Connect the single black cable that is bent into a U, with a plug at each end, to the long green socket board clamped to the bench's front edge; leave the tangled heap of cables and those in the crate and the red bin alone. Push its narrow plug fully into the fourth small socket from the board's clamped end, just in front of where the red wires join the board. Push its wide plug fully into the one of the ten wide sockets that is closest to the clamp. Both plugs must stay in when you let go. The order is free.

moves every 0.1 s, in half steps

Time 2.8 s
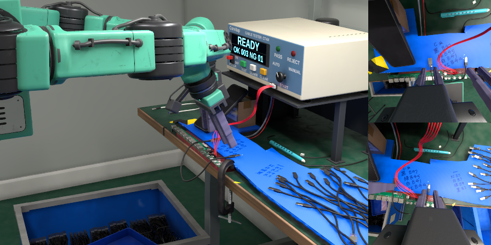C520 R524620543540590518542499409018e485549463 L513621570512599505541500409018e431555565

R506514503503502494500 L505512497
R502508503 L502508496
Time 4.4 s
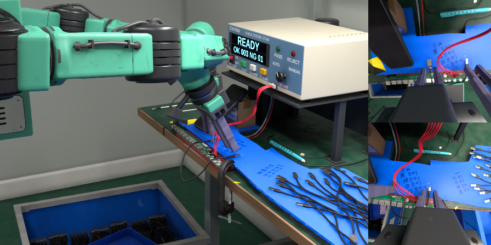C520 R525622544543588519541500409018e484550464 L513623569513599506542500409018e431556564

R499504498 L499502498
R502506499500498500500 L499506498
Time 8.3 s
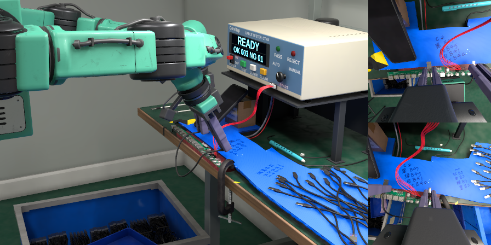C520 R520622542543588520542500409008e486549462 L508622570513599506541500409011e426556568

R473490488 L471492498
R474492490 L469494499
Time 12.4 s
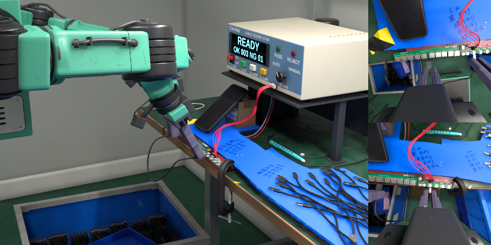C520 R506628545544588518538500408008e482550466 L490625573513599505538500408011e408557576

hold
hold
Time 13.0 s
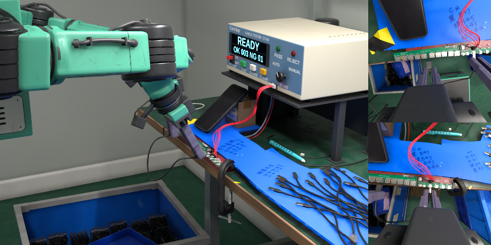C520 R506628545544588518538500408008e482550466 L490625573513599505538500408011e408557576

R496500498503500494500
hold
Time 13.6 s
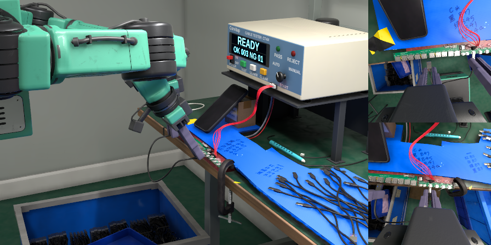C520 R506628546548586520538500408008e482550466 L490625573513599505538500408011e409557576

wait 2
R500498496
hold
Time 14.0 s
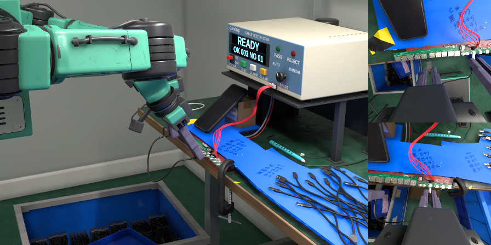C520 R506628545548586520538500408008e482550466 L490625573513599505538500408011e409557576

R501496497
hold
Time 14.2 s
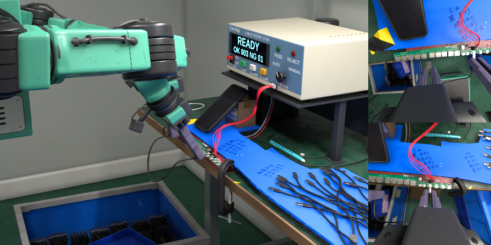C520 R506628545548586520538500408008e482550466 L490625573513599505538500408011e409557576

hold
R500496500
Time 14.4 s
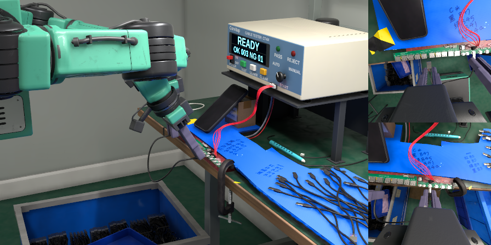C520 R506628545548586519538500408008e482550466 L490625573513599505538500408011e409557576

hold
R502498499
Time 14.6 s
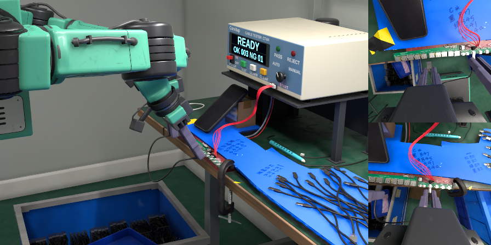C520 R506628546548586519538500408008e482550466 L491625573513599505538500408011e408557576

R503498501
hold
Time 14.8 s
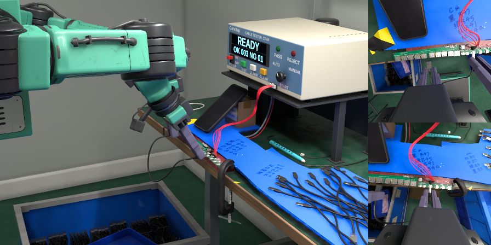C520 R507628546548586519538500408008e481550467 L490625573513599505538500408011e408557576

R502498499
hold
R504498500
R506498499
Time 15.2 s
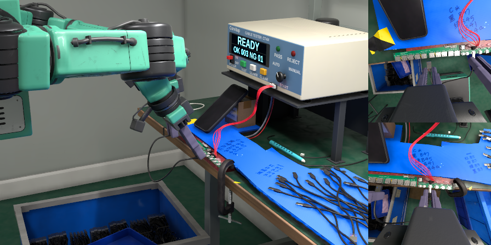C520 R507628546548586519538500408008e481550467 L490625573513599505538500408011e409557576

R506498499
hold
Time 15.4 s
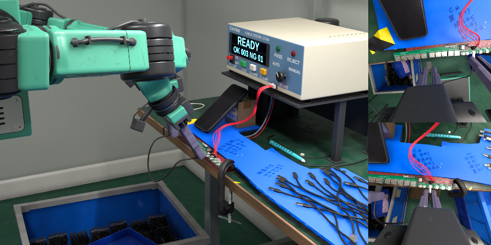C520 R507628546547586519538500408008e481550467 L490625573513599505538500408011e409557576

R501498497500500500500
hold
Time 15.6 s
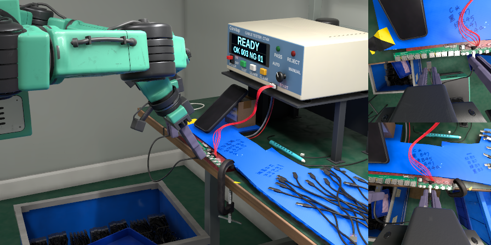C520 R507628546547586519538500408008e481550467 L490625573513599505538500408011e409557576

hold
hold
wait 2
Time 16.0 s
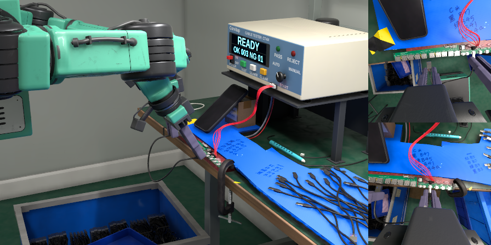C520 R507628546547586519538500408008e482550467 L490625573513599505538500408011e409557576

R501498497502500499500
hold
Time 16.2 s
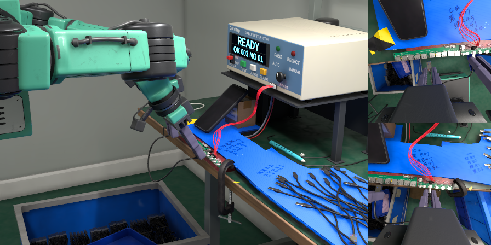C520 R507628546547586519538500408008e482550466 L490625573513599505538500408011e409557576

R502498499
R504498500
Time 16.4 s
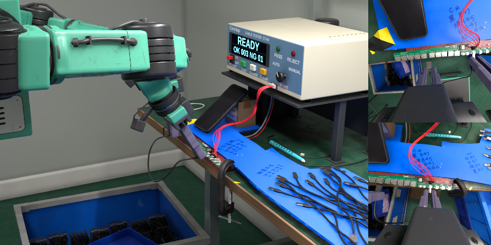C520 R507628546547586519538500408008e482550466 L490625573513599505538500408011e409557576

hold
R505498502501500497500
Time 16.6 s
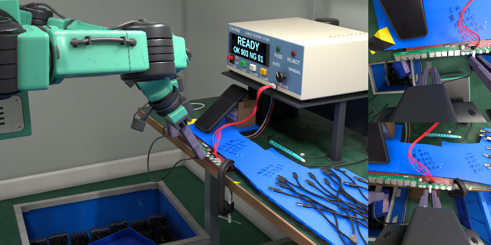C520 R507628546547586519538500408008e482550466 L490625573513599505538500408011e409557576

R508498502
hold
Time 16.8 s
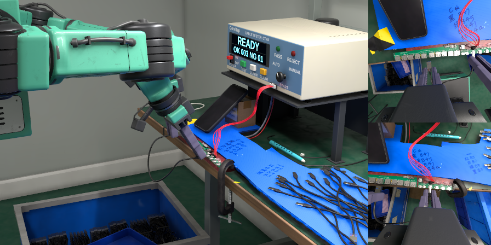C520 R507628546547586519538499408008e481551467 L490625573513599505538500408011e409557576

R508498502
R510498501
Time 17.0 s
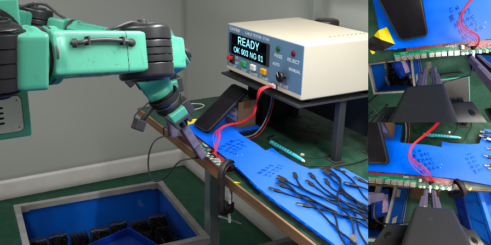C520 R507628546547586519538499408008e481551467 L490625573513599505538500408011e409557576

R511498503
hold
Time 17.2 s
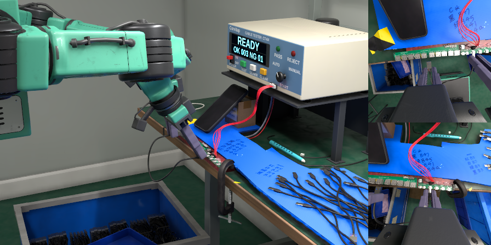C520 R508628546547586519538499408008e481551467 L490625573513599505538500408011e409557576

R511498503
R511498503
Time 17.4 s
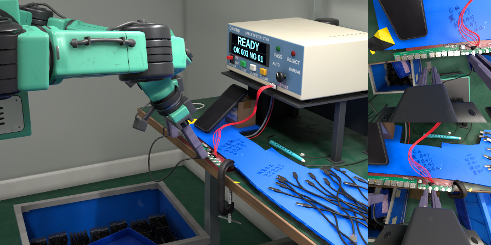C520 R508628546547586519538499408008e481551467 L490625573513599505538500408011e409557576

hold
R511498503
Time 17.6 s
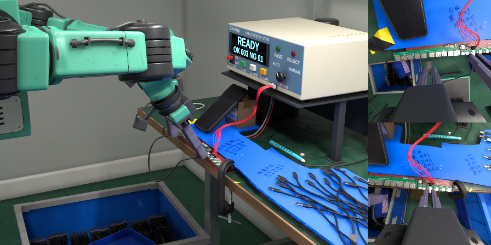C520 R508628546547586519538499408008e481551467 L490625573513599505538500408011e409557576

hold
R514498504
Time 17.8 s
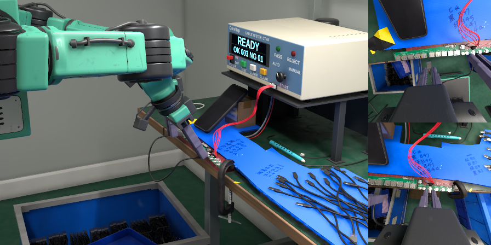C520 R508628546547586519538499408008e481551467 L490625573513599505538500408011e409557576

hold
hold
R516498505
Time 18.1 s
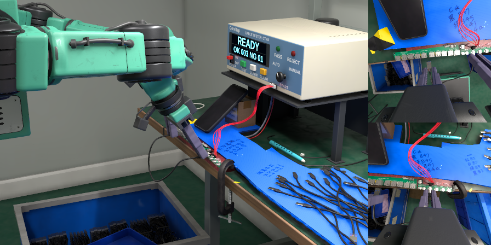C520 R508628546546587519538499408008e481551467 L490625573513599505538500408011e409557576

hold
hold
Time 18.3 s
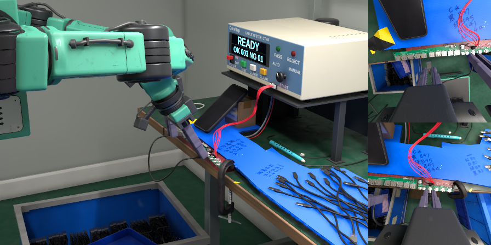C520 R508628546546587519538499408008e481551467 L490625573513599505538500408011e409557576

R516498505
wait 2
R514498504
R510498501
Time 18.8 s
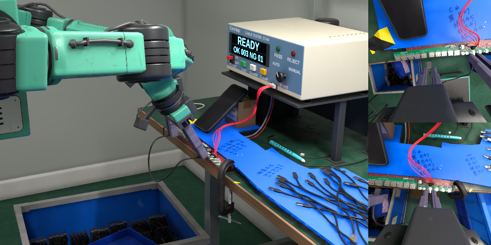C520 R508628546546587519538499408008e481551467 L490625573513599505538500408011e409557576

R504498500
R502498499
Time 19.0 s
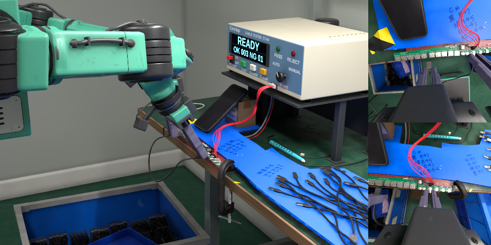C520 R508628546547586519538500408008e481551467 L490625573513599505538500408011e409557576

hold
R502496499502500499514
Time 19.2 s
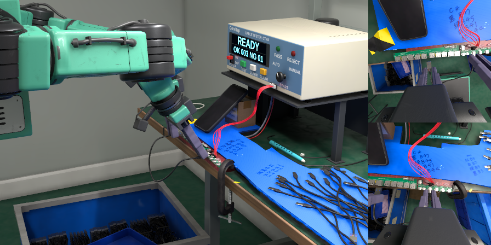C520 R508628546547586519538500408008e481551467 L491625573513599505538500408011e409557576

R502496499502500499511
R499498498
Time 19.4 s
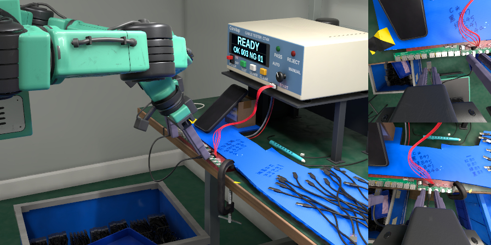C520 R509628547547586520538500408022e481551467 L491625573513599505538500408011e409557576

hold
hold
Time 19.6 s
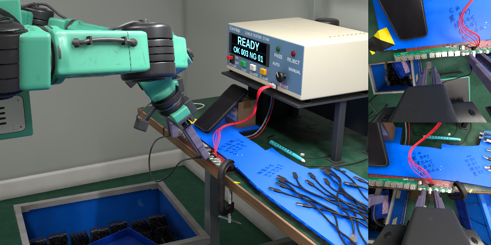C520 R509628547548586520538500408019e481550467 L491625573513599505538500408011e408557576

hold
hold
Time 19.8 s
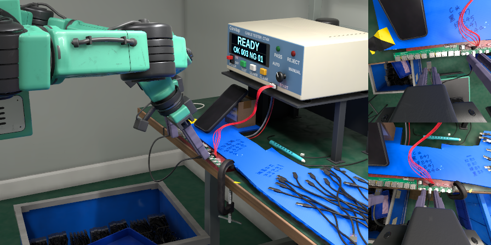C520 R509628546548586520538500408019e481550467 L490625573513599505538500408011e408557576

R498494497
R496490498
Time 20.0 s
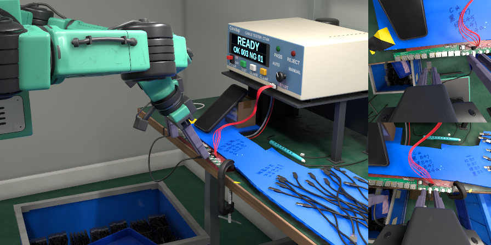C520 R508627546548586520538500408019e481550467 L490625573513599505538500408011e408557576

R496482498
R497476495
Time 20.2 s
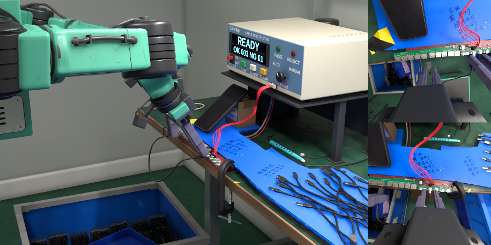C520 R508625546548586520538500408019e482549466 L490625573513599505538500408011e408557576

R494470494
R491470496
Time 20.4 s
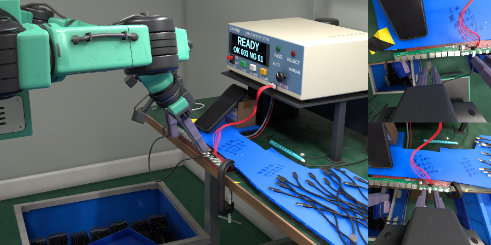C520 R507622546548586520539500408019e483548466 L490625573513599505538500408011e408557576

R494480497
hold
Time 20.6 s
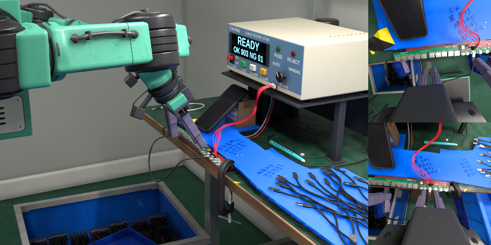C520 R507621546548586520538500408019e483546465 L490625573513599505538500408011e408557576

hold
hold
R498498497
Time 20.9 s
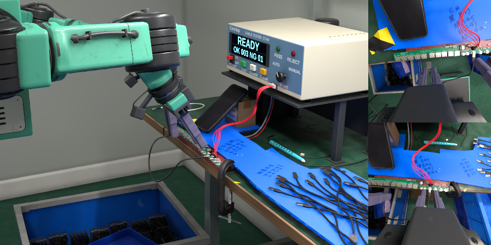C520 R507621546548586520538500408019e483546465 L490625573513599505538500408011e409557576

R499496494
R501492493498500501500
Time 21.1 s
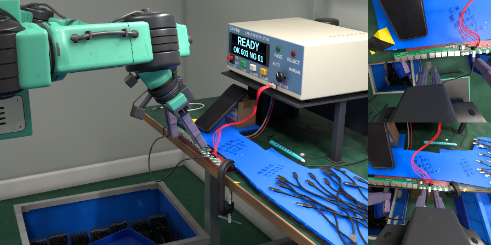C520 R507620545548586520538500408019e483546465 L490625573513599505538500408011e409557576

R500490491499500503500
R498488488499500503500
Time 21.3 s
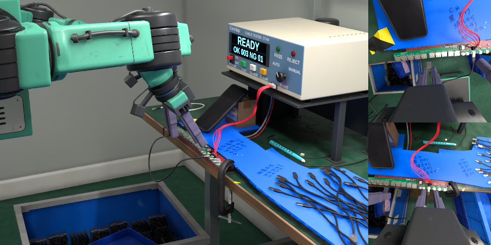C520 R507620545547586519538500408019e484546465 L490625573513599505538499408011e409557576

R497484483499500503500
R499482478499500503500 L498498497
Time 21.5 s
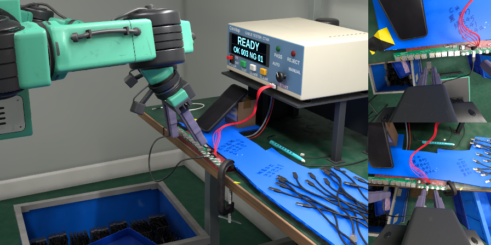C520 R507618543546587519539500408019e485544463 L490625573513599505538499408011e409557576

R500480475498498504500 L499498494
R499480470498498505500 L501498490
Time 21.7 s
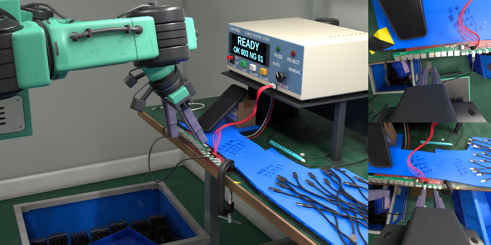C520 R507616540544588519539500408019e486543461 L491625573513599505538500408011e408557576

R499480466498500505509 L502498487
R500480459497500506500 L505498484
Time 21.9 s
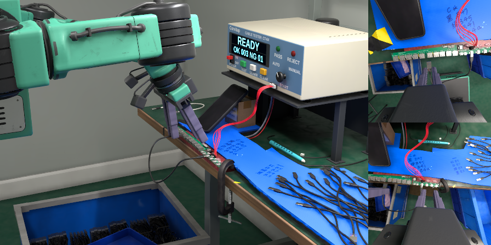C520 R507614537542589518539500408019e489541457 L491625571513599505538500408011e409557576

R500478456496500505520 L504498479
R503478452498498504500 L505500476
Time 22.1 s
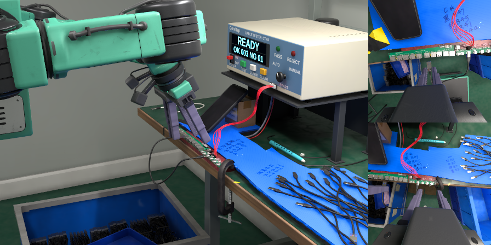C520 R507612533541589518540500408039e491540453 L491625570513599505538500408011e410557575

R504478447498498505510 L506500474
R506476441497500506500 L508502473
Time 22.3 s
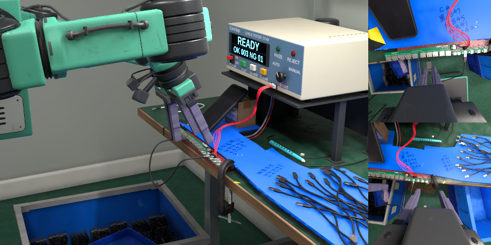C520 R508609526539590518541500409049e493538447 L492626566513599505538500408011e411558575

R504478438497500506510 L507502471
R504478438497500506500 L508504470
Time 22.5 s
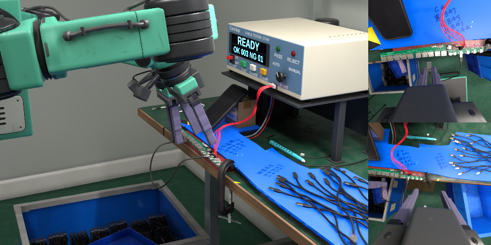C520 R508607520537591517541500409059e495536441 L493626563513599505538500408011e412558574

R506480437497500506508 L508504470
R507484439496500505500 L508504473
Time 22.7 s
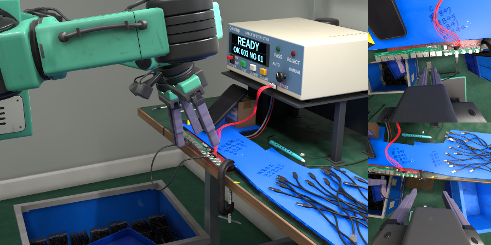C520 R509605513535592516541500409067e496535435 L494627560513599505538500408011e414559574

R504486438498498504507 L510502476
R503486441498498504500 L510502481
